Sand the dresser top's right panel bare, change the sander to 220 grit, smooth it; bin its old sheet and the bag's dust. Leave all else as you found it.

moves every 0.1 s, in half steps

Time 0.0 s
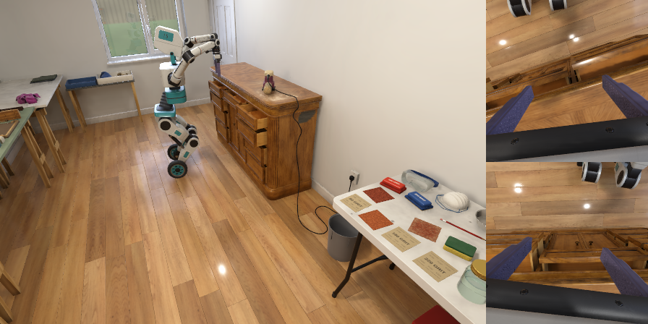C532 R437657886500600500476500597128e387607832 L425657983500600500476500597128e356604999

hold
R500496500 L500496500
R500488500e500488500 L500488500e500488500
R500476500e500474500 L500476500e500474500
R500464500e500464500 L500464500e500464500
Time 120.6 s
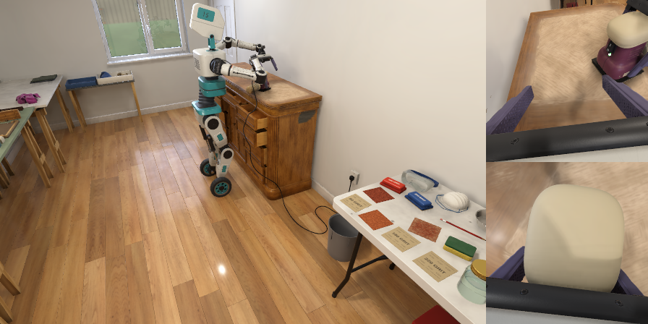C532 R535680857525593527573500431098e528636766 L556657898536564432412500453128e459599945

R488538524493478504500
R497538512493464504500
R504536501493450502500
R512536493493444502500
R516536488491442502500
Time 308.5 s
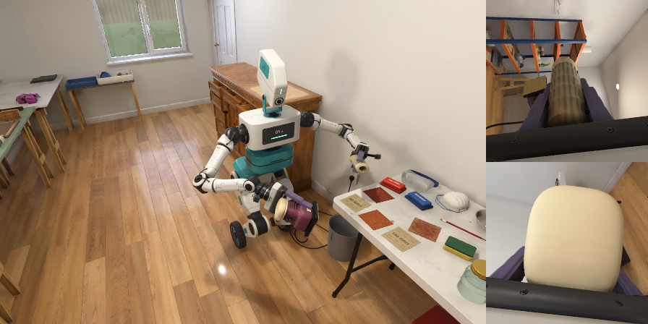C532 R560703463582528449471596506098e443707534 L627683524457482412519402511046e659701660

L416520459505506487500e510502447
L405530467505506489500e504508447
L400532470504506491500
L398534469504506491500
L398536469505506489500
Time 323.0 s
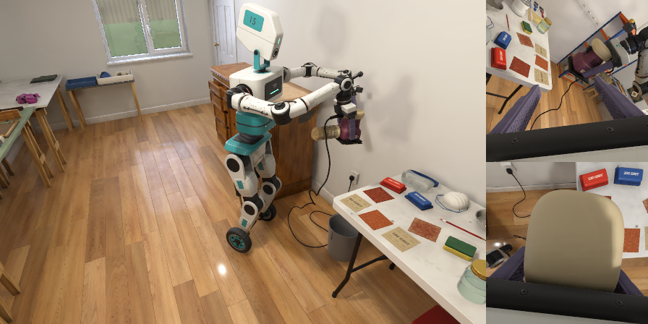C532 R624658560523597506521502402098e540619538 L651643631486531406444419482100e608624749

B494500497
B488500496
B483500494
B479500492
B475500490
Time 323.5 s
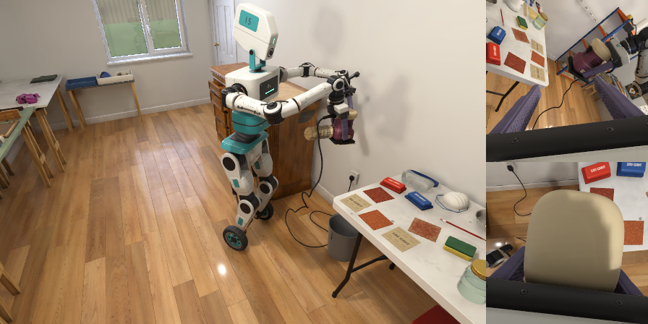C532 R615659561523597506518502402098e532619541 L643643632484531406443419483100e605624751

B471501489
B467501487
B463501485
B459500484
B455500483
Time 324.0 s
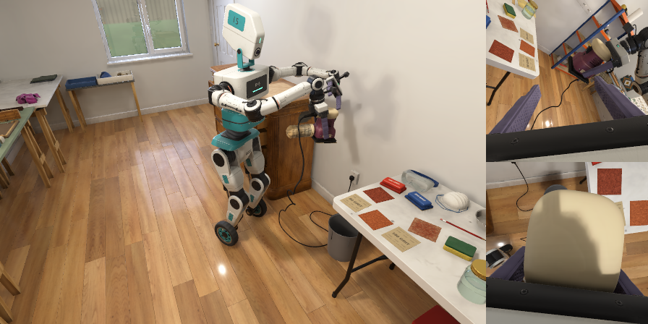C532 R593659567523597505513502401098e510619551 L625643636478531407442419486100e594624756

B451501481
B448501480
R498490501500502500500 B445501479
L498498501 B442501477
B439502476
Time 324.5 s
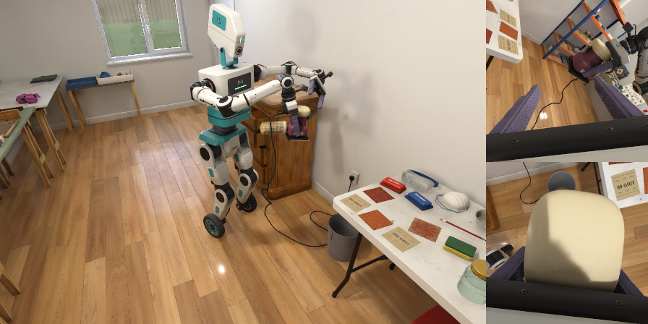C532 R560659578524597503504503400098e478619568 L598643644471531410442419491100e578624766

B437502475
R497490503498500499500 B435501474
B432501474
B430502473
B429502472
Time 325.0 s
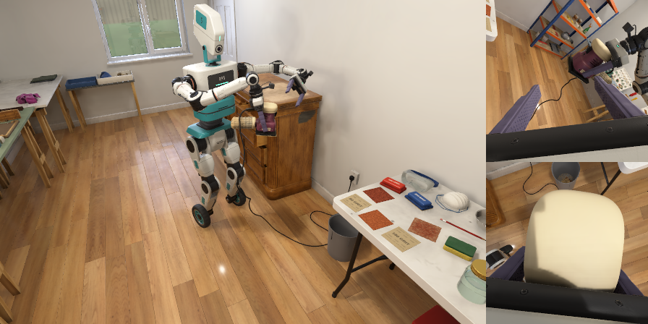C532 R522659595524597500493502400098e439619593 L566643657462531413441419497100e559624780

B429502472
B428502472
R498490499 B427502472
B426502471
B426502471
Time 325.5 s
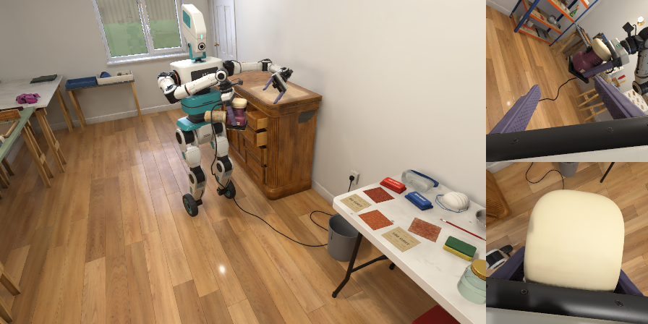C532 R482658618524597498482502402098e400619625 L534643674452531418441419504100e540624798

B427502471
B428502472
B429502472
B430501473
B431501473
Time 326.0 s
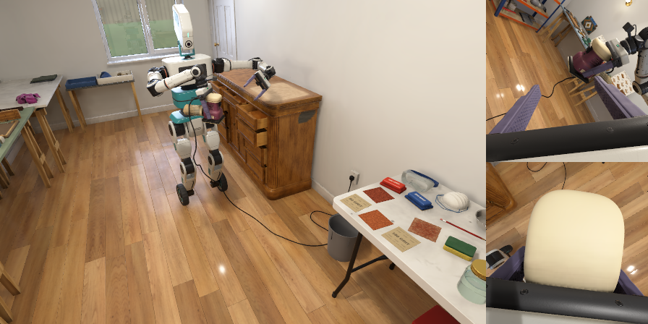C532 R446658644524597495472502404098e365619661 L503643695444531423442419510100e523624817

B432502474
B434502474
B437501475
B440501476
B442501478
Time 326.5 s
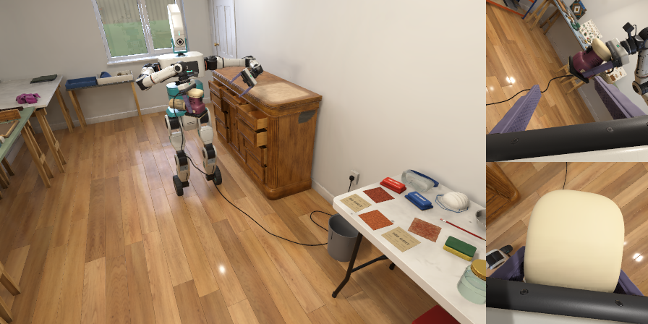C532 R417658671523597493463502407098e337619696 L478643716437531429443419516100e510624836

B445501479
B448501480
B452501481
R499492502 B455501482
R501492502 B459501484
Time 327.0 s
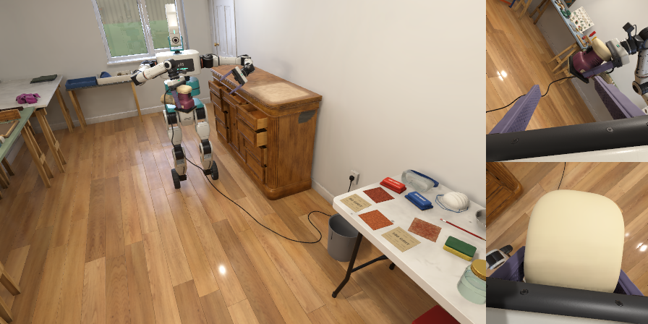C532 R396658693523597491456502410098e318619725 L461643733431531434444419520100e501624852

B463501485
B467500487
B471500489
B476500491
B480500492
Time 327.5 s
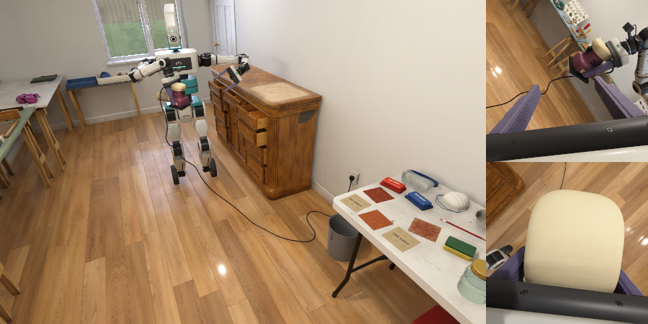C532 R385658708522597490452502412098e307619744 L451643745429531437445419522100e496624862

L502500501 B485500494
B489500496
B494500497
hold
hold
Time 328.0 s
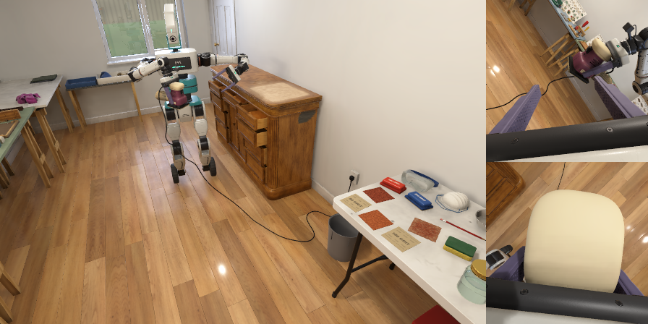C532 R382658711522597490451502413098e304619750 L449643747428531438445419523100e494624864

hold
hold
hold
hold
hold
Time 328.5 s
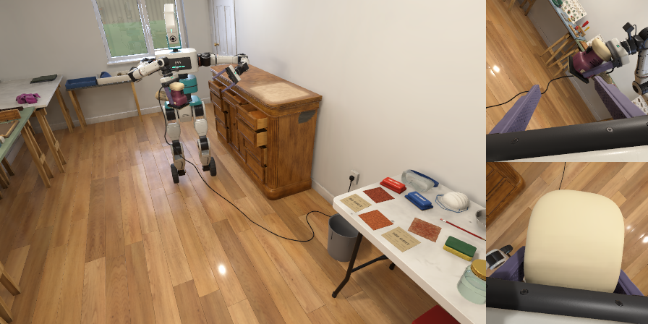C532 R382658711522597490451502413098e304619750 L449643747428531438446419523100e494624864

hold
hold
hold
B501500503
B502500508
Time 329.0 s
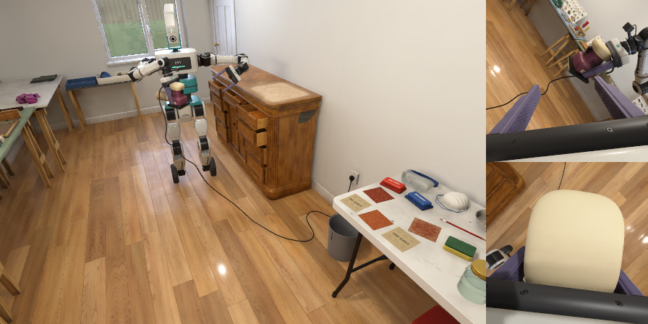C532 R383658711522597490452502413098e304619749 L449643748428531438445419523100e494624865

B504500515
B506500521
R501492502 L501500502 B508500527
R501492502 B510500533
B511501539
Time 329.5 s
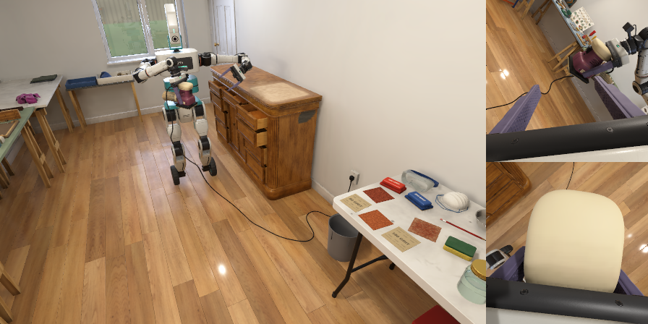C532 R399659710523597492461502408098e315619742 L461643754435531431443419517100e494624874

L501498502 B512501545
B514501550
B515500554
R499490502 L499500502 B516501559
B518501563
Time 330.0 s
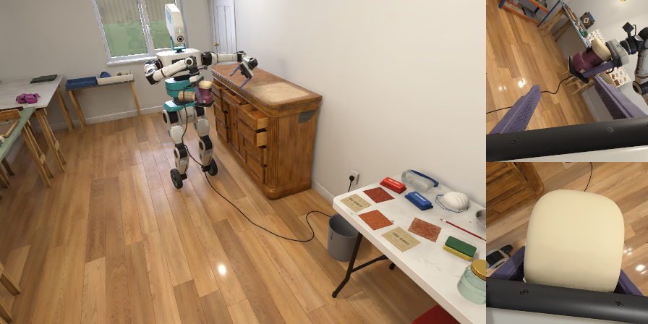C532 R431659715524597497481502402098e342619729 L484643771451531419441419505100e491624894

R501490504 B519501567
B520501571
B521502574
L499498504 B521502577
B522502579
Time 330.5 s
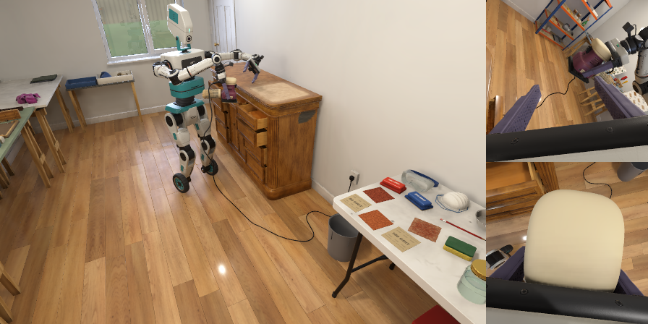C532 R473659732523597504509502400098e383619720 L508643800476531408442419488100e480624920

B522501581
B523501582
B523502583
R499490502 B523502583
B523502583
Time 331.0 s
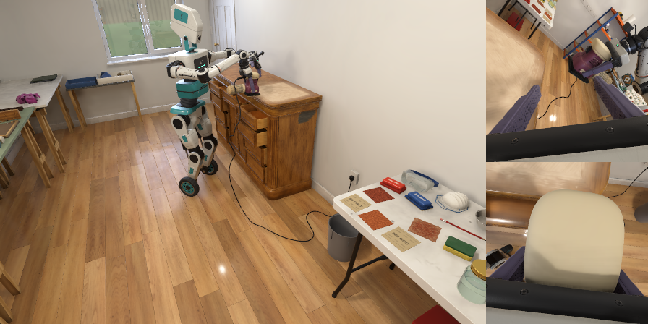C532 R512659764521597511540502408098e430619724 L523643840506531405449419470100e459624944

B523502582
B523502581
B522501579
B521501577
B520501575
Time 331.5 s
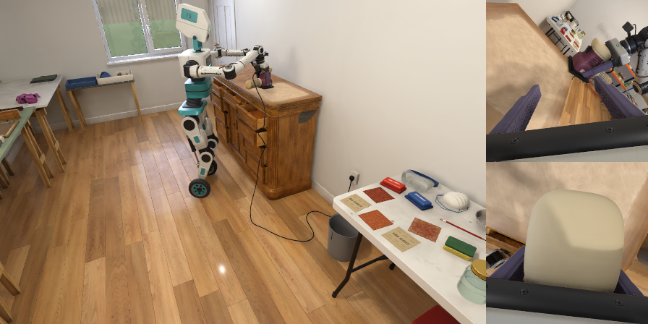C532 R538658805517597517566502425098e472619742 L525643880535531411460419456100e433624960

B520502572
B519502568
B518501564
B517500560
R497490497 L499498498 B516500556
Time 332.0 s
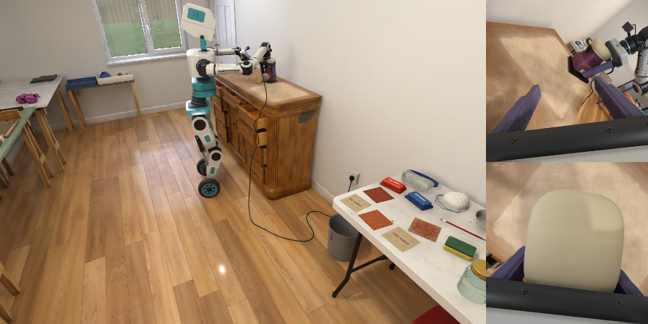C532 R549658843512597521583502444098e502619767 L518643913556531423472419448100e407624967

B514501551
R499492498 B513501546
B511501540
B509500535
B508500529
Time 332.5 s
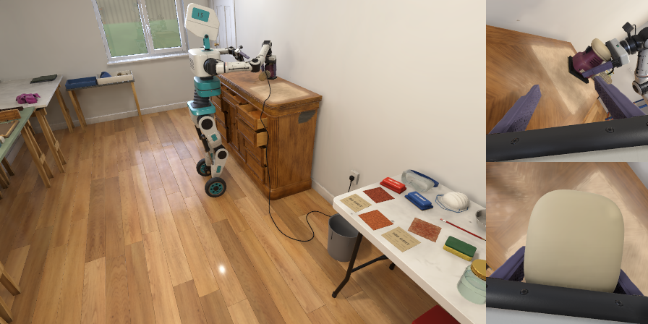C532 R551659868508597522591502458098e517619786 L509643932567531433481419444100e390624968

L499498498 B507500522
R499490498 B505500516
R499490496 B503500510
L499498498
hold
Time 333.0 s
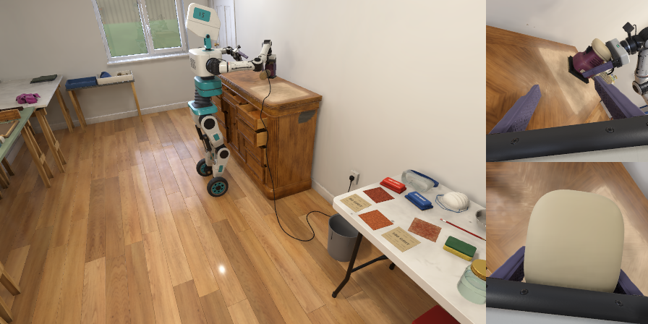C532 R551658874508597523592502461098e522619793 L507643937570531436484419443100e385624968

R498492499
hold
hold
hold
hold
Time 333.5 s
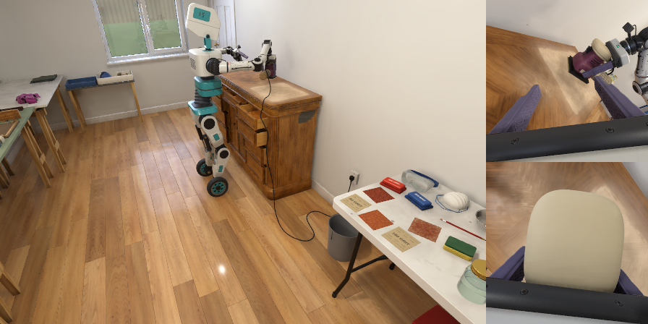C532 R551659874508597523592502461098e522619793 L507643937570531436484419443100e385624968

R495514478502492499500
R494538459507482498500
R495550447509480498500
R494546451509480498500
R493546455507480498500
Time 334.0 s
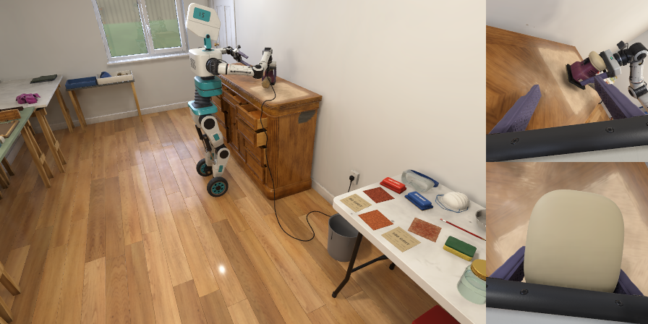C532 R550671864506595531597502477098e522629777 L507643937570531436483419443100e385624968

R494542461507482498500
R494530474
R497518489
R499512498
R501510498
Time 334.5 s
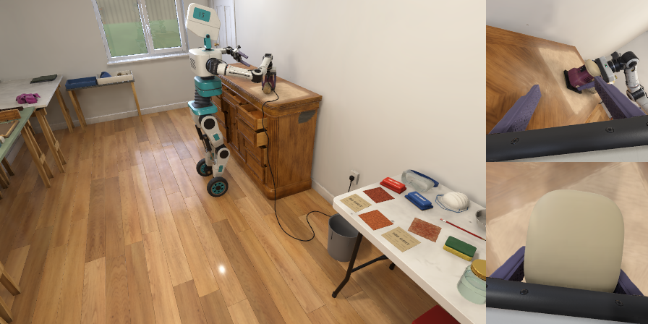C532 R549680859505594533598501482098e520635769 L507643937570531436484419443100e385624968

R499502498
R499502498
hold
hold
hold
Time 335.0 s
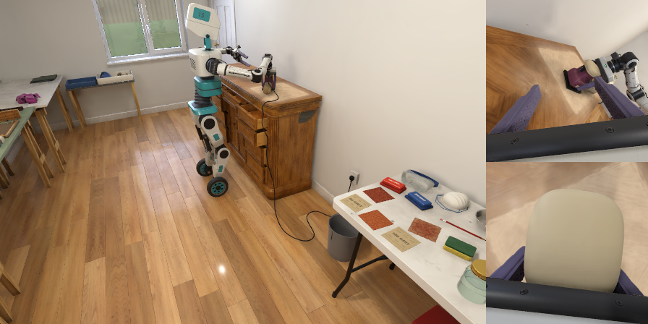C532 R549680859506594533598500482098e520635769 L507643937570531436483419443100e385624968

R501494498500500500500
hold
hold
hold
hold
hold
